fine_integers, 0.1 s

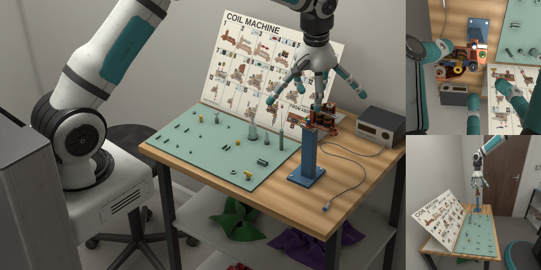R 671 -121 264, 0 0 -100, 68 73 0, 71, tips 0 -51 147, 112 -36 130, 23 32 147, -23 32 147, -112 -37 129. Base. Camera -444 -944 1162, 54 60 -59, 71 -70 -6
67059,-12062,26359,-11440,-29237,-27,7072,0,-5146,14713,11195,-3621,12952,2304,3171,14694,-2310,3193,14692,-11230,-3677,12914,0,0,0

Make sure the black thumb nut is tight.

67073,-12052,25715,-11200,-29366,-145,4996,0,-4042,14714,11226,-3623,12926,1604,2171,14694,-1610,2193,14692,-11235,-3686,12905,-15,16,3
